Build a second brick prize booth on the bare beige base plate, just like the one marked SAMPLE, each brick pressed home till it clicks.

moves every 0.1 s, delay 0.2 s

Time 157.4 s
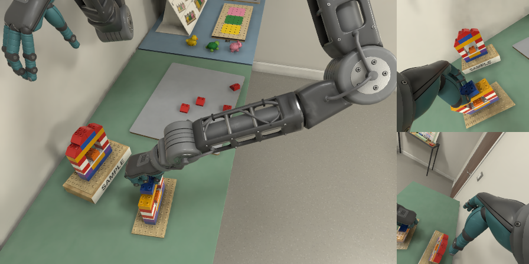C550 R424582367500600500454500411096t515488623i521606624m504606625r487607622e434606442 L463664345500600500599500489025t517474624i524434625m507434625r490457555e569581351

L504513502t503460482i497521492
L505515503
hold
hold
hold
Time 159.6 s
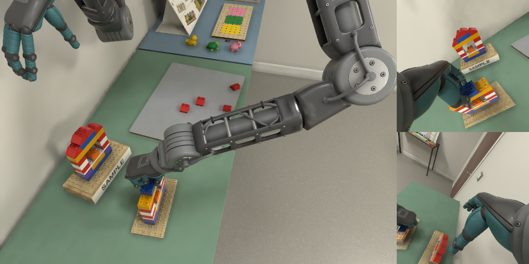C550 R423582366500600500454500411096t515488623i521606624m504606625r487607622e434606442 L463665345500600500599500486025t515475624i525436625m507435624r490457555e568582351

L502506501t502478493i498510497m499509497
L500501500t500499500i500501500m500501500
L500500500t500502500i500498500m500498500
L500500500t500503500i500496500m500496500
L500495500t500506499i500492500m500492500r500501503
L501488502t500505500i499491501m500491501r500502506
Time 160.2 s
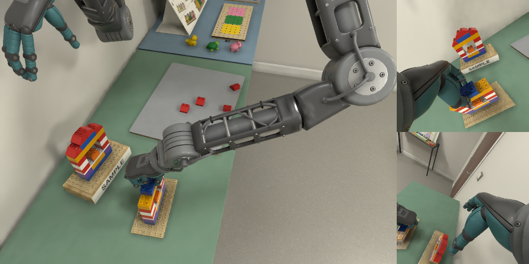C550 R423582367500600500454500411096t515488623i521606624m504606625r487607622e434606442 L463665345501600500599499486030t515478624i525434625m507433624r490457555e568582351

L507480510t500502500i499495500m499496501r500502508
L514479522t500499500i499499500r500502506
L522487536500501500500t500498500r500501505
L528497545t500498500
L531505549500501500500
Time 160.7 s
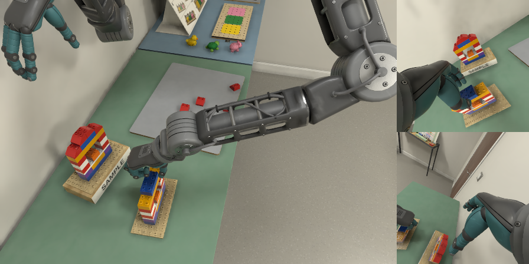C550 R423582367500600500454500411096t515488623i521606624m504606625r487607622e434606442 L467657351501600500599499486040t515482624i524426625m506426625r490460564e576579353

L531509549500501500500
L530512548501502500500
L530513548
L530514548500501500500
L530514548500501500500
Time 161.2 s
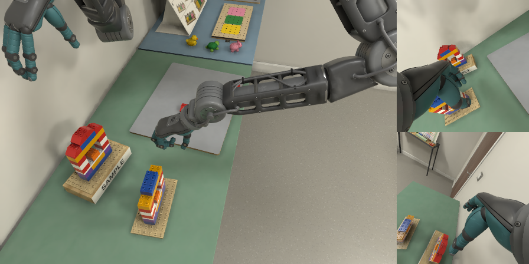C550 R423582367500600500454500411096t515488623i521606624m504606625r487607622e434606442 L482660377501600500599499484039t516480624i524427625m506427625r490460566e589577364

L531514548500502500500
L531513547
L531513548500501500500
L530513548500501500500
L530514548500501500500
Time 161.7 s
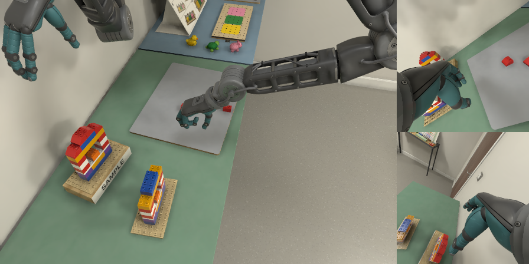C550 R423582367500600500454500411096t515488623i521606624m504606625r487607622e434606442 L497667402501600500598499482039t515480624i524427625m506427625r490460566e598576379

L530514547500501500500
L531514548500501500500
L530513548500501500500e511493535
L530514547500501500500e509493537
L528515543500501500500e506492542
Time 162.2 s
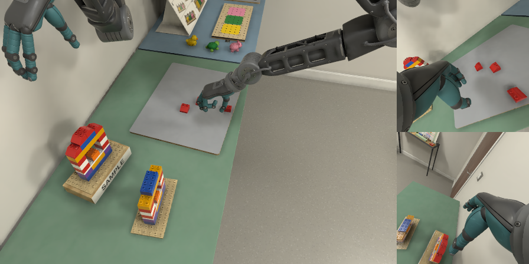C550 R423582367500600500454500411096t515488623i521606624m504606625r487607622e434606442 L512674428500600500598500480039t515480624i524427625m506427625r490460566e605573398

L524518536e502494540
L517519527e498498534
L508518513e496503522
L503513505
L500507499
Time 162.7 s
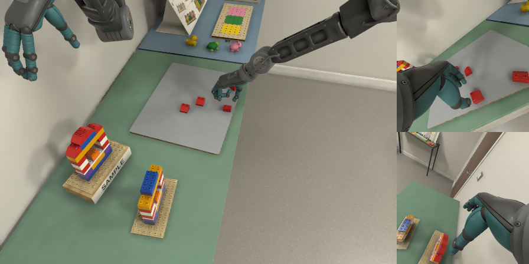C550 R423582367500600500454500411096t515488623i521606624m504606625r487607622e434606441 L524683447500600500598500479039t515480624i524427625m506427625r490460566e605571416

hold
hold
hold
L500505500
L500510499
